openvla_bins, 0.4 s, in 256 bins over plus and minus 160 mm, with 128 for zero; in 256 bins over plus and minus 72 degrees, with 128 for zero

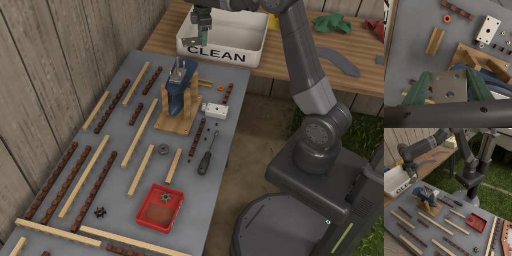R 41 -357 1439, 0 67 75, 19 73 -65, 58. Base. Camera 1115, 0 -67 -74

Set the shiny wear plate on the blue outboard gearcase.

82 140 58 128 84 80 110 128 128 128
